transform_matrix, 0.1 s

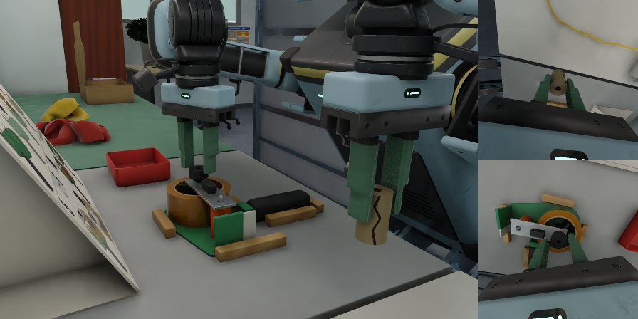R 473 8 93, 1 0 -100, 48 -88 0, 38. L 397 314 131, 1 0 -100, 100 7 1, 29. Base. Camera 656 579 279, -39 -87 -29, -91 40 1
right matrix: 0.879 0.476 0.006 0.473 0.476 -0.879 0.004 0.008 0.007 -0.001 -1.000 0.093; gripper: 0.038
left matrix: -0.070 0.998 0.008 0.397 0.998 0.070 -0.003 0.314 -0.003 0.008 -1.000 0.131; gripper: 0.029
base: 0.000 0.000 0.000

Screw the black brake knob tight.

right matrix: 0.591 0.807 0.003 0.473 0.807 -0.591 0.007 0.008 0.007 -0.002 -1.000 0.089
left matrix: -0.070 0.998 0.008 0.397 0.998 0.070 -0.003 0.314 -0.003 0.008 -1.000 0.132; gripper: 0.000
